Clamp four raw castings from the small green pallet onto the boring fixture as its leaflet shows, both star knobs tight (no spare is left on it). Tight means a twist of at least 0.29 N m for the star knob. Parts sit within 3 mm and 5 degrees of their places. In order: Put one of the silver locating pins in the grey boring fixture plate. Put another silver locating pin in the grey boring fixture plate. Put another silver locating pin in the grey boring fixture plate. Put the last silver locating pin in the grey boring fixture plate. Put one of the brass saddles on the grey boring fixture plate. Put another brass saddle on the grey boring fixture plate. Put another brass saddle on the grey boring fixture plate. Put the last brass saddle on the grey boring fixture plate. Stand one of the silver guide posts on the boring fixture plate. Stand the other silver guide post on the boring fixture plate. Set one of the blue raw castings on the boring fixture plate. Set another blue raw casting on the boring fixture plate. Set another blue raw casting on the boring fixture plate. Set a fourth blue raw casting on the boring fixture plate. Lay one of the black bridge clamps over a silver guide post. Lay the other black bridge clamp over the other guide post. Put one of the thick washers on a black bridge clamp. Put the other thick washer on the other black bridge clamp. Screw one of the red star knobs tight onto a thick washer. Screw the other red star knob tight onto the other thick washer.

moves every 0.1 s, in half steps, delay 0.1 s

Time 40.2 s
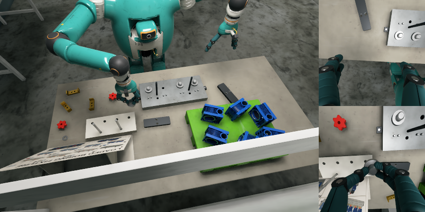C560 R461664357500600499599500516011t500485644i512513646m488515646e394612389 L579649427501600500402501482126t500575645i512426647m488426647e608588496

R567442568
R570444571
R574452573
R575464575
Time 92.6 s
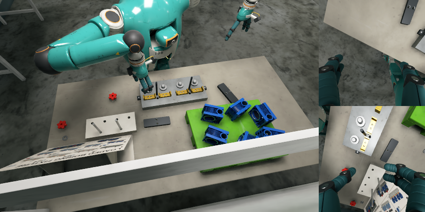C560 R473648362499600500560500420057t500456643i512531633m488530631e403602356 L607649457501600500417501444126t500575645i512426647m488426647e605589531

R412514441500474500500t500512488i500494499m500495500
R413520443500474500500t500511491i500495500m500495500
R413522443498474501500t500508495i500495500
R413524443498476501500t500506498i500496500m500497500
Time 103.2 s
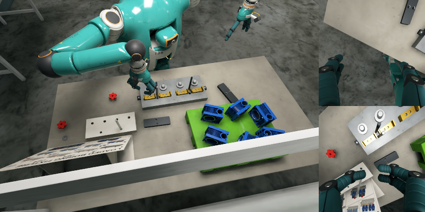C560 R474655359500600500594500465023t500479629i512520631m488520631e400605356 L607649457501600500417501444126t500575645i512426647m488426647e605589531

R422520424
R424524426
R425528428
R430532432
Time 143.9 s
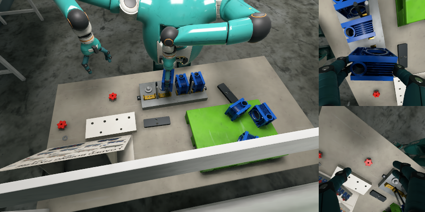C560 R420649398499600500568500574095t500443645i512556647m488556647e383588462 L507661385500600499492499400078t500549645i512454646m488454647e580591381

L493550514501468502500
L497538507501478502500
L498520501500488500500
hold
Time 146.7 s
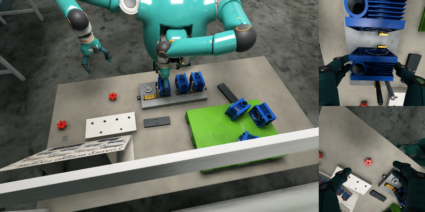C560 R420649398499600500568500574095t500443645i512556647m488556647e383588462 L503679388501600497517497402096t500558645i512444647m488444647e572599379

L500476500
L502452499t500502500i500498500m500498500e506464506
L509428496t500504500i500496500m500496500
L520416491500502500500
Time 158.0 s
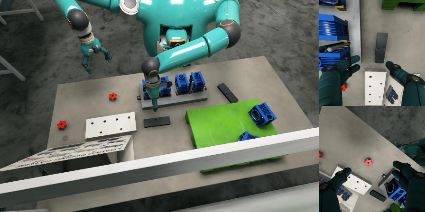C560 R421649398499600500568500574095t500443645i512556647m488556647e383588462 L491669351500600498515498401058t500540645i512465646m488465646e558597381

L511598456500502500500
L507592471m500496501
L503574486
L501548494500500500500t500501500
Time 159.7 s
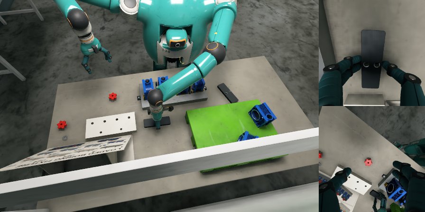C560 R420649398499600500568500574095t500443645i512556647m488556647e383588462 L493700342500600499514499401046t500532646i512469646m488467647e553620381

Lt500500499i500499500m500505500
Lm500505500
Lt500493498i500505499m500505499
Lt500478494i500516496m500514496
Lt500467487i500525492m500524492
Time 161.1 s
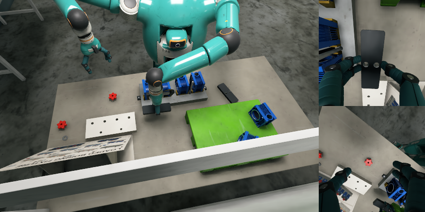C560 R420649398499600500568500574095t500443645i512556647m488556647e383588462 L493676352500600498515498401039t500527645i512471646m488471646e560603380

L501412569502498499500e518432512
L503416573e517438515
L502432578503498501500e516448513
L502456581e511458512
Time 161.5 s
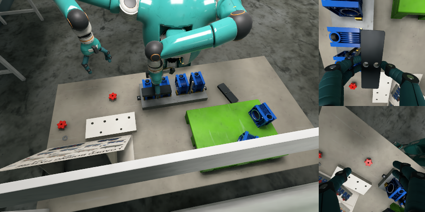C560 R420649398499600500568500574095t500443645i512556647m488556647e383588462 L493658368500600498516498401039t500527645i512471646m488471646e565589382

L501494569502498499500e502482506
L501526538e497504499
L499536513e497514495
L501520502e498510497
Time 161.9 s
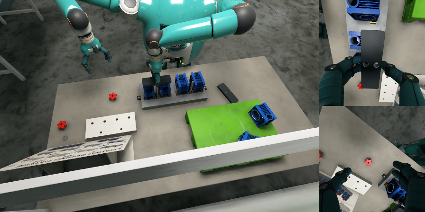C560 R420649398499600500568500574095t500443645i512556647m488556647e383588462 L493659380500600498517498401039t500527645i512471646m488471646e566584384

Le500502500
hold
hold
hold
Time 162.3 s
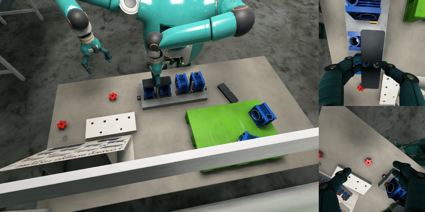C560 R421649398499600500568500574095t500443645i512556647m488556647e383588462 L493661380500600499517499401039t500527645i512471646m488471646e565585383

L499504498
L499510498
L500514500
L500514500
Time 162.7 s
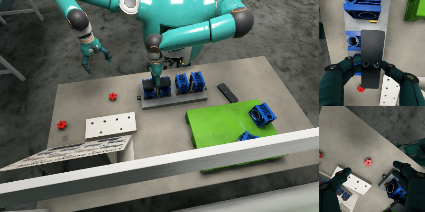C560 R420649398499600500568500574095t500443645i512556647m488556647e383588462 L493663379500600499517499401039t500527645i512471646m488471646e565587383

L500520500
L500524500
L500524500
L501522502
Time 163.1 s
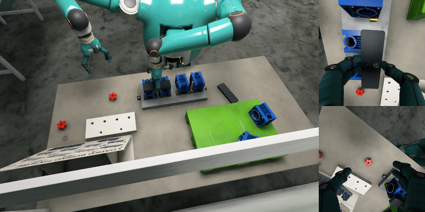C560 R420649398499600500568500574095t500443645i512556647m488556647e383588462 L493669379500600499517499401039t500527645i512471646m488471646e564589382

L501512502
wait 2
L498502501t500474490i500522493m500521494
Lt500491498i500508499m500507499
Lt500501500i500499500m500499500
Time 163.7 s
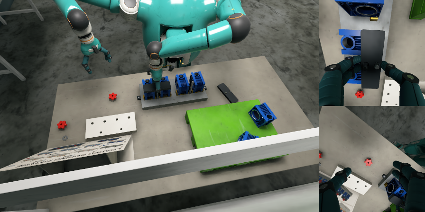C560 R421649398499600500568500574095t500443645i512556647m488556647e383588462 L493671379500600499517499401040t500528645i512470646m488470646e564591382

Lt500502500i500498500m500498500
Lt500502500i500497500m500497500
L500500500t500503500i500496500m500496500
Lt500507500i500495500m500494500
Li500497500m500493500
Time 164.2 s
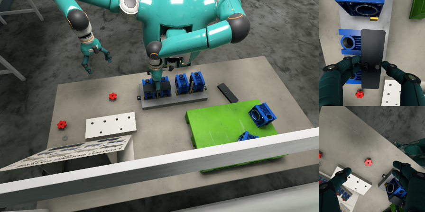C560 R420649398499600500568500574095t500443645i512556647m488556647e383588462 L493671379500600499517499401048t500532645i512467646m488467646e564591382

Lm500494500
L500496500t500504500i500497500m500495500
L500478500m500498500
L502454499500502500500m500500501
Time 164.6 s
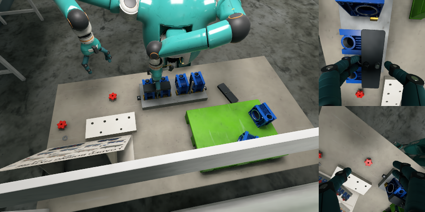C560 R420649398499600500568500574095t500443645i512556647m488556647e383588462 L493670379500600499517499401059t500538645i512463646m488460646e564591382

L510428501500512500500m500502500
L523410502500524500500m500502500
L547414505500528500500
L569430506500528500500
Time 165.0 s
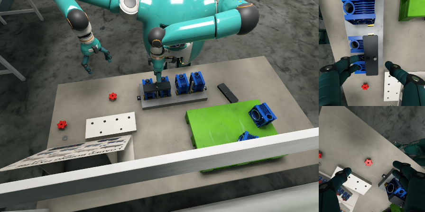C560 R420649398499600500568500574095t500443645i512556647m488556647e383588462 L496654380499600498505498400060t500539645i512462646m488461646e568584383

L588456506500530500500
L601480507502530499500
L605502509502530499500e601500514
L605514509502528499500
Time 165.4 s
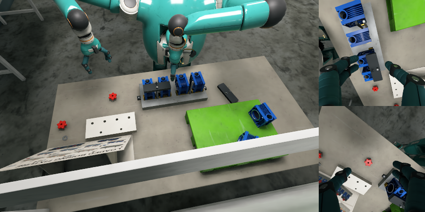C560 R420649398499600500568500574095t500443645i512556647m488556647e383588462 L516646382499600499483498402060t500539645i512462646m488462646e588579385

L605524509502528499500
L602528508499530498500
L599534508499530498500
L599538508502528499500
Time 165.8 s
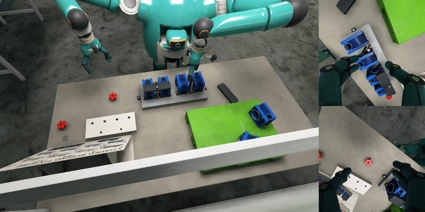C560 R421649398499600500568500574095t500443645i512556647m488556647e383588462 L539652384499600498461498408060t500539645i512462646m488462646e610583391

L599542508502528499500e587524550
L597544507499530498500e581522556
L595544508499530498500e577524561
L595546508500528500500e573524569
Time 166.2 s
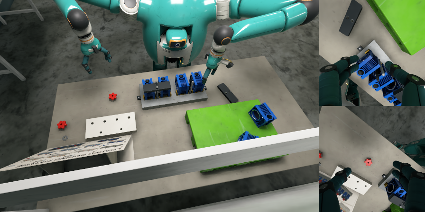C560 R421649398499600500568500574095t500443645i512556647m488556647e383588462 L560661386499600498442498419060t500539645i512462646m488462646e630588402

L594550507500528500500e565522572
L591554506499530498500
L588560508501530497500
L584564506500530500500
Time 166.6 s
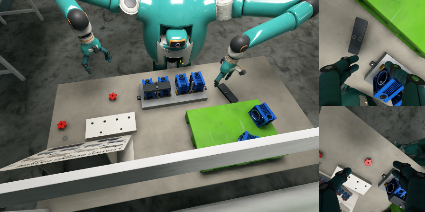C560 R421649398499600500568500574095t500443645i512556647m488556647e383588462 L581673388500600499426499433060t500539645i512462646m488462646e644593418

L575572505500528500500
L564576505499528498500
L541570504499524498500
L520556501500516500500
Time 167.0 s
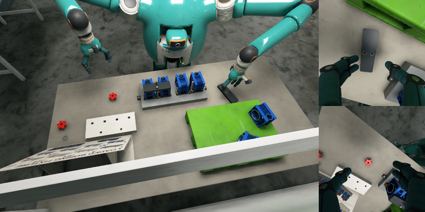C560 R421649398499600500568500574095t500443645i512556647m488556647e383588462 L596688389500600499413500450060t500539645i512462646m488462646e651598428

L507532500500510500500
hold
hold
hold
hold
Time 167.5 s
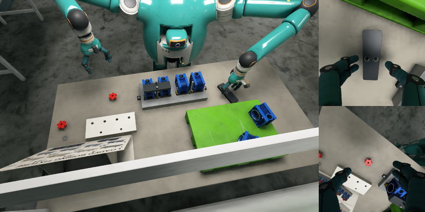C560 R420649398499600500568500574095t500443645i512556647m488556647e383588462 L598694389500600499410500456060t500539645i512462646m488462646e651600428

L501514497500498500500
L502528496t500496500i500504500m500504500
L503532498t500495500i500505500m500505500e494508484
L502528499m500505500
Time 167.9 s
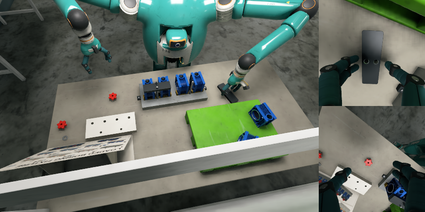C560 R420649398499600500568500574095t500443645i512556647m488556647e383588462 L598698389500600499411500455057t500538645i512464646m488463646e651602426

L500516500t500495500i500505500m500505500
Lt500495500i500505500m500505500
hold
Lt500496500i500505500m500505500
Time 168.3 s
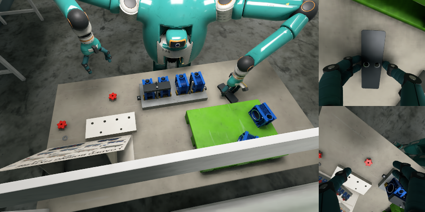C560 R420649398499600500568500574095t500443645i512556647m488556647e383588462 L598701389501600499411500455046t500532645i512469646m488468646e650603425

Lt500500501
Lt500501500i500500501m500505500
Lt500494499i500504500
Lt500480494i500514497m500514497
Lt500468488i500524493m500523493
Lt500466485i500527491m500527491
L500500500t500466484i500529490m500528490
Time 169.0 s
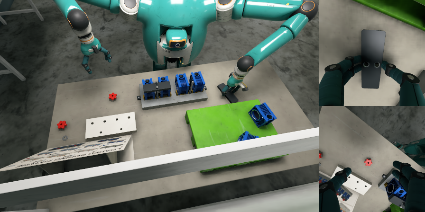C560 R420649398499600500568500574095t500443645i512556647m488556647e383588462 L598701389501600499411500455040t500528645i512471646m488471646e650603424

L499482498498494501500
L497458499498486501500t500467485
L487432499500476500500
L477414501500468500500
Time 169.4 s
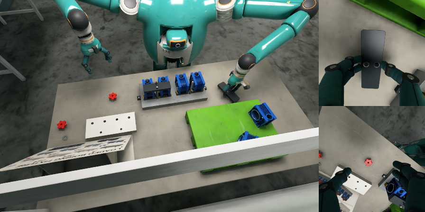C560 R421649398499600500568500574095t500443645i512556647m488556647e383588462 L598695389501600499414500449039t500528645i512471646m488471646e651601426

L466412499500464500500
L456418499500462500500
L446428498500462500500
L440432500500462500500
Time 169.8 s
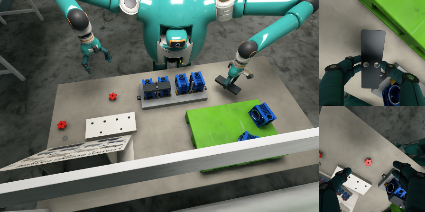C560 R421649398499600500568500574095t500443645i512556647m488556647e383588462 L590678389500600499431499427039t500528645i512471646m488471646e650596427

L434438499500462500500e469478454
L430442499501462502500e460476448
L427446499501462502500e456476445
L425452500500462500500e448478441
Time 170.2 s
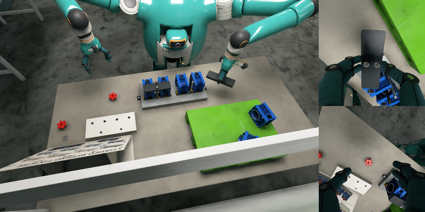C560 R420649398499600500568500574095t500443645i512556647m488556647e383588462 L575665388500600499455499411039t500528645i512471646m488471646e644592418

L421452498500460500500e444476442
L421456500501460502500e436476444
L418462500500462500500e433474447
L418472500500462500500e427476448
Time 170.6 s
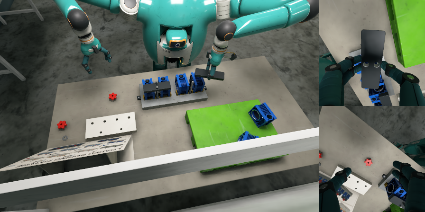C560 R421649398499600500568500574095t500443645i512556647m488556647e383588462 L558656388500600499483499402039t500528645i512471646m488471646e632587405

L420492499501462502500e426488451
L427516499501464502500e428500454
L451532499498470501500e447506468
L478538500498476501500e475514481
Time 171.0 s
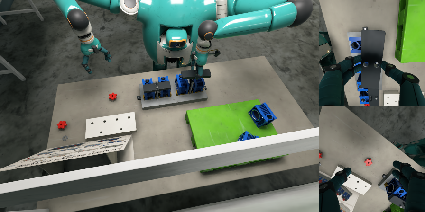C560 R420649398499600500568500574095t500443645i512556647m488556647e383588462 L541656387500600499510499400039t500528645i512471646m488471646e616584393

L496524501e493512493
L501506502501496502500e500502500
hold
hold
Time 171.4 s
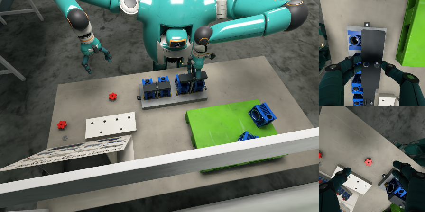C560 R421649398499600500568500574095t500443645i512556647m488556647e383587462 L540661388500600499518499402039t500528645i512471646m488471646e612586391

L500502500
L502510499
L500514500
L500514500
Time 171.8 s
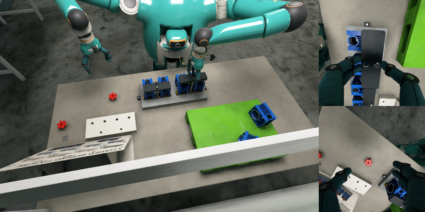C560 R421649398499600500568500574095t500443645i512556647m488556647e383588462 L540663387500600499518499402039t500528645i512471646m488471646e612587390

L500518500
L500524500
L500526500
L500522500
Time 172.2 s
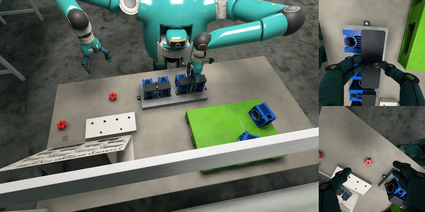C560 R421649398499600500568500574095t500443645i512556647m488556647e383588462 L540669387500600499518499402039t500527645i512471646m488471646e612590389

L500512500
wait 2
L500500500t500474490i500522493m500522493
Lt500491498i500508499m500508499
Lt500501500i500499500m500499500
Lt500502500i500498500m500498500
Lt500503500i500497500m500497500
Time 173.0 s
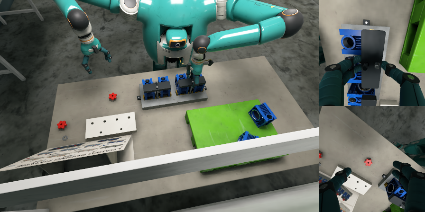C560 R421649398499600500568500574095t500443645i512556647m488556647e383588462 L540671387499600499518499402042t500529645i512470647m488470647e612592388

Lt500503500i500496500m500496500
Lt500506500i500495500m500494500
Lm500494500
Li500498500m500494500
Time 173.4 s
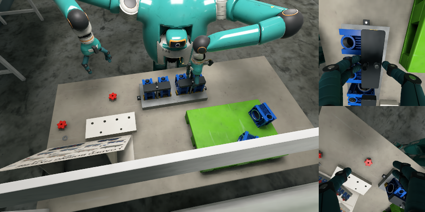C560 R420649398499600500568500574095t500443645i512556647m488556647e383588462 L540671387499600499518499402050t500533645i512466647m488466646e611592388

L500498500
L500486500
L500470500m500501500
L498460501m500503500
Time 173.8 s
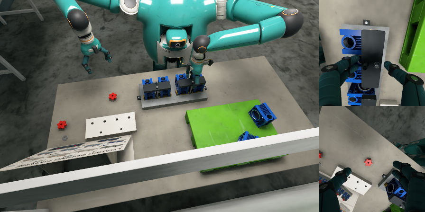C560 R420649398499600500568500574095t500443645i512556647m488556647e383588462 L540670387500600499518499402057t500536645i512464646m488461646e612591388

L498460501
L500476500
L500492500
hold
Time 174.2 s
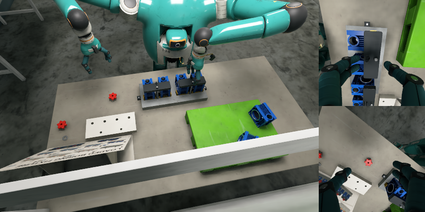C560 R420649398499600500568500574095t500443645i512556647m488556647e383588462 L540663387499600499518499402055t500536645i512464646m488463646e612587390

L500500500
Lt500501500
Lt500506502i500494501m500495501
Lt500518504i500482503m500483503
Lt500528502i500472502m500475502
Lt500530499i500473500m500469499
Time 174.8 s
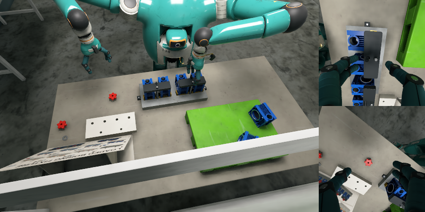C560 R420649398499600500568500574095t500443645i512556647m488556647e383588462 L540663387499600499518499402069t500544647i512457648m488458648e612587390

Lt500521497i500478497
Lt500512497i500488497m500487497
Lt500505498
Lt500502499
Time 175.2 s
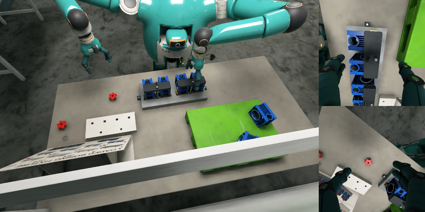C560 R420649398499600500568500574095t500443645i512556647m488556647e383588462 L540663387499600499518499402126t500573646i512428647m488428647e612587390

hold
B501497498
B502491494
B504485489
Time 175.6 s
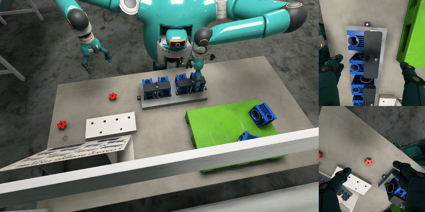C560 R420649398499600500568500574095t500443645i512556647m488556647e383588462 L539663387499600499518499402126t500575645i512426646m488426646e612587390

B506479485
B507474482
B507470479
B508467476
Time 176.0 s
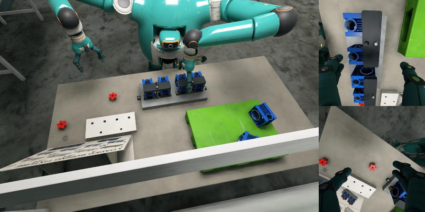C560 R409649401499600500571500571095t500443645i512556647m488556647e374588466 L527663385499600499514499401126t500575645i512426646m488426646e600587384

B508465475
B509465474
B509465475
B508467476
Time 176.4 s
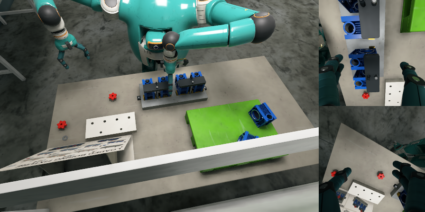C560 R388649406499600500576500565095t500443645i512556647m488556647e359588474 L505663382499600499506499400126t500575645i512426646m488426646e578587375

B507469478
B507473480
B506478483
B504483487
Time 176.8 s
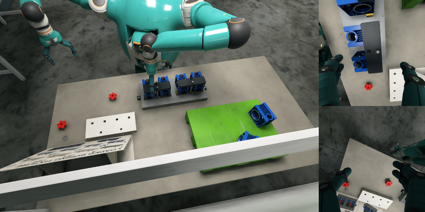C560 R370649413500600500580500560095t500443645i512556647m488556647e346588482 L485662380500600499500499400126t500575645i512426646m488426646e558587369

B503489492
B502495497
hold
hold
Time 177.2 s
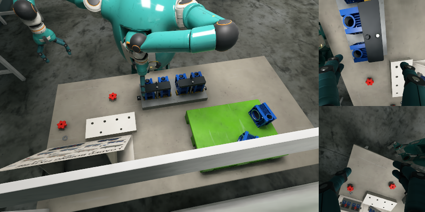C560 R363649416500600500582500558095t500443645i512556647m488556647e341588486 L477662380500600499497499400126t500575645i512426646m488426646e549587367

hold
hold
hold
hold
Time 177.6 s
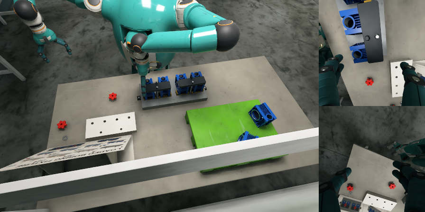C560 R364649415499600500582500558095t500443645i512556647m488556647e341588486 L478663380499600499497499400126t500575645i512426646m488426646e550587367

hold
L504482492500502500500t500492500i500507500m500508500
L512468478500504500500t500487500i500512500m500513500
L525474452500506500500t500488500i500512500m500512500
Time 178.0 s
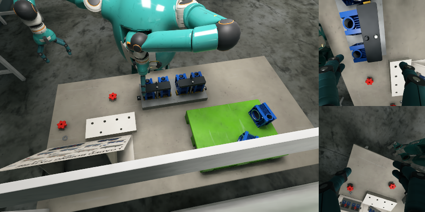C560 R364649415499600500582500558095t500443645i512556647m488556647e341588486 L479660378499600499496499400123t500571646i512431647m488431647e550587367

L538490428500506500500t500491500i500511500m500512500
L546508414500508500500t500493500i500511500m500512500
L546520411500508500500t500494500i500512500m500512500
L544528412499508498500t500494500i500511500m500512499
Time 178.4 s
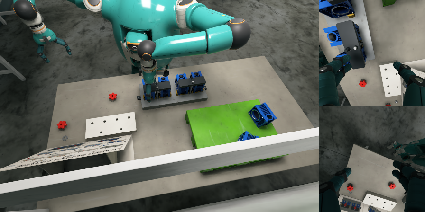C560 R364649415499600500582500558095t500443645i512556647m488556647e341588486 L487659363499600500490500400095t500558646i512445647m488447647e560588370

L546532414499508498500t500494500i500512496m500512494
L546536414499508498500t500493500i500512491m500512489e518520502
L544540415498508501500t500492500i500513485m500513486e513520501
L544540415498510501500t500491497i500511488m500511490
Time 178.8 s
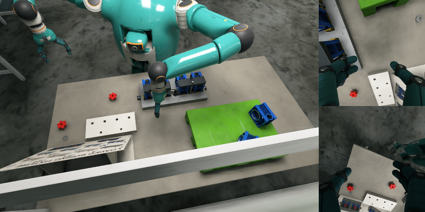C560 R364649415499600500582500558095t500443645i512556647m488556647e341588486 L498666344500600500485500401071t500551646i512462641m488463639e565594371

L545540417497510499500t500490493i500510493m500509495
L543544418499508498500t500490489i500503497m500503498
L541544417499508498500t500488486i500504499m500503499
L541544417498508501500t500490490
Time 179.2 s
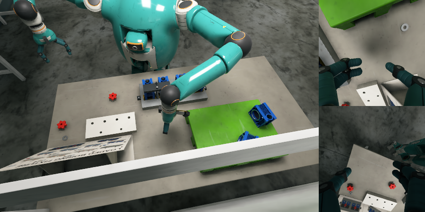C560 R364649415499600500582500558095t500443645i512556647m488556647e341588486 L508675326500600500478500402048t500537637i512472631m488473631e566600370

L542544419498508501500t500492495
L543546420499508498500t500500503i500502499m500503499
L541550422499508498500t500497502i500508497m500508497
L538554424497508499500t500499499i500501500m500501500
